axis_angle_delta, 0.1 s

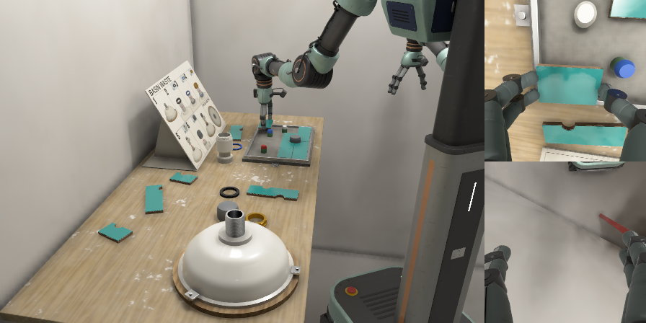R 432 -237 153, 0 0 -100, 0 100 0, 126, tips 0 -75 146, 12 74 147, -12 74 147. L 547 319 47, 9 -8 -99, -86 50 -11, 68, tips 0 47 145, 12 -39 146, -12 -38 146. Base. Camera -942 918 643, 85 -29 -43, -32 -95 -1

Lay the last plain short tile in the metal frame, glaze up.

right position: 0.0 0.0 0.0; rotation: 0.00 -1.00 -0.01 0.1; index: 0.0 0.0 0.0; middle: 0.0 0.0 0.0
left position: 0.0 0.1 -0.8; rotation: 0.38 -0.76 -0.54 0.1; gripper: 5.3; thumb: 0.0 -1.4 -0.1; index: 0.0 1.1 -0.2; middle: 0.0 1.3 -0.2
base: 0.0 0.0 0.0
